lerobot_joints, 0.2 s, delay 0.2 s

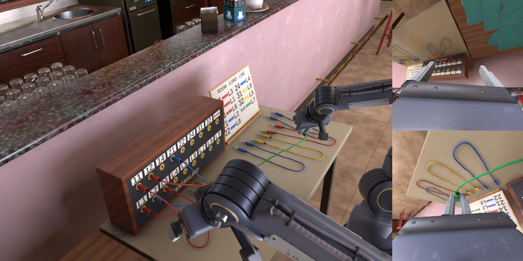R joints -25 -15 -21 123 -61 59 72, 363 -372 142, 41 -41 -82, 71 71 0, 13. L joints -21 -28 -17 91 -10 84 -32, 311 331 327, 53 -28 -80, 47 88 0, 110. Torso joints 323. Base. Camera 3 719 832, 53 -68 -51, -81 -57 -8
{"right_j1.pos": -25.5, "right_j2.pos": -15.4, "right_j3.pos": -21.1, "right_j4.pos": 123.4, "right_j5.pos": -61.0, "right_j6.pos": 59.2, "right_j7.pos": 72.2, "right_grip.pos": 11, "left_j1.pos": -20.7, "left_j2.pos": -28.1, "left_j3.pos": -16.8, "left_j4.pos": 91.2, "left_j5.pos": -10.3, "left_j6.pos": 83.5, "left_j7.pos": -31.8, "left_grip.pos": 100, "t1.pos": 323.4, "forward.pos": 0.0, "left.pos": 0.0, "turn_left.pos": 0.0}

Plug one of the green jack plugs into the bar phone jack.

{"right_j1.pos": -24.8, "right_j2.pos": -16.4, "right_j3.pos": -22.2, "right_j4.pos": 123.1, "right_j5.pos": -61.2, "right_j6.pos": 58.6, "right_j7.pos": 70.1, "right_grip.pos": 0, "left_j1.pos": -20.7, "left_j2.pos": -28.1, "left_j3.pos": -16.8, "left_j4.pos": 91.2, "left_j5.pos": -10.3, "left_j6.pos": 83.5, "left_j7.pos": -31.8, "left_grip.pos": 100, "t1.pos": 323.4, "forward.pos": 0.0, "left.pos": 0.0, "turn_left.pos": 0.0}
